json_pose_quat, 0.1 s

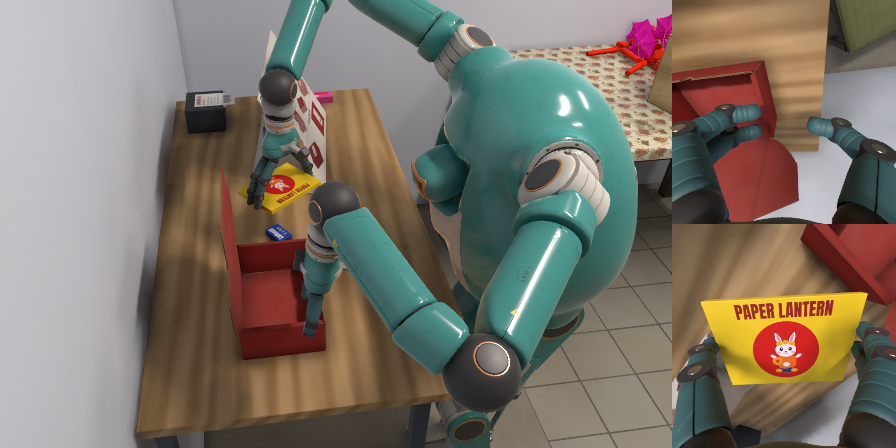R 438 -183 140, 2 -1 -100, 78 63 0, 126, tips 0 -79 143, 12 82 142, -12 82 142. L 423 218 159, 17 -8 -98, 19 98 -5, 45, tips 0 32 129, 12 -30 131, -12 -31 130. Base. Camera 481 933 915, -11 -78 -62, -99 14 0
{"right": {"position": [0.438, -0.183, 0.140], "rotation": [0.010, 0.430, 0.903, -0.002], "gripper": 0.126, "thumb": [0.000, -0.079, 0.143], "index": [0.012, 0.082, 0.142], "middle": [-0.012, 0.082, 0.142]}, "left": {"position": [0.423, 0.218, 0.159], "rotation": [0.088, 0.094, 0.991, -0.033], "gripper": 0.045, "thumb": [0.000, 0.032, 0.129], "index": [0.012, -0.030, 0.131], "middle": [-0.012, -0.031, 0.130]}, "base": [0.000, 0.000, 0.000]}

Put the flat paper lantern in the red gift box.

{"right": {"position": [0.431, -0.138, 0.139], "rotation": [0.006, 0.329, 0.944, -0.002], "thumb": [0.000, -0.068, 0.147], "index": [0.012, 0.073, 0.145], "middle": [-0.012, 0.072, 0.146]}, "left": {"position": [0.422, 0.218, 0.158], "rotation": [0.087, 0.094, 0.991, -0.033]}}
